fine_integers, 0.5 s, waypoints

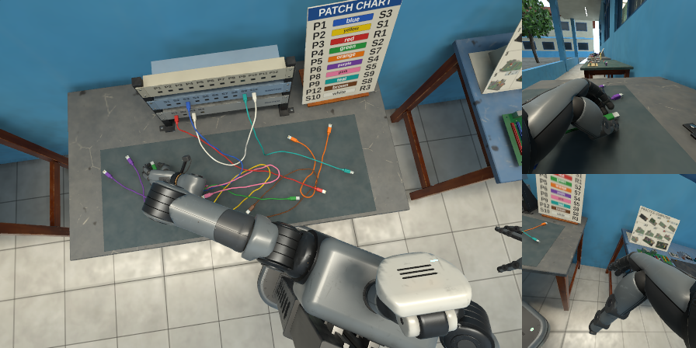R 310 -419 224, -7 29 -95, 98 18 -2, 96, tips 17 -13 122, 29 106 123, 6 107 125, -18 107 121. L 177 757 20, 37 59 -71, 61 -74 -29, 21, tips 18 -30 123, 26 -69 123, 6 -67 125, -13 -40 63. Base. Camera 62 264 1196, 20 8 -98, 37 -93 0
31034,-41920,22375,-18484,-22118,-2649,9600,1689,-1281,12190,2907,10606,12346,560,10710,12458,-1798,10693,12104,17717,75696,2025,-24168,-7170,-7733,2124,1758,-3010,12349,2558,-6919,12319,560,-6650,12510,-1314,-3990,6345,0,0,0

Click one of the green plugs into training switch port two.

31059,-41867,22358,-18523,-22121,-2684,9600,1682,-1266,12195,2905,10593,12350,560,10697,12462,-1797,10676,12109,17730,75702,2217,-24170,-7166,-7731,2156,1711,-2816,12371,2553,-6566,12433,560,-6645,12511,-1317,-3994,6644,1,0,-5
